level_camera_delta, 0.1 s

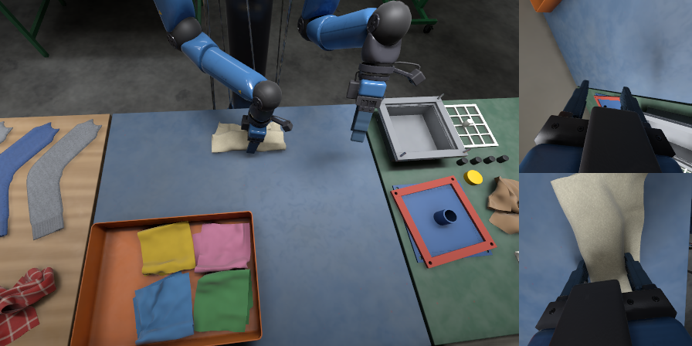R 11 688 408, -16 99 0, 1 0 100, 68. L 270 477 317, 0 82 -57, 35 54 77, 60. Base. Camera 704, 5 92 39, 100 -6 0

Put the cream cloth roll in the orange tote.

R500500500500500500497
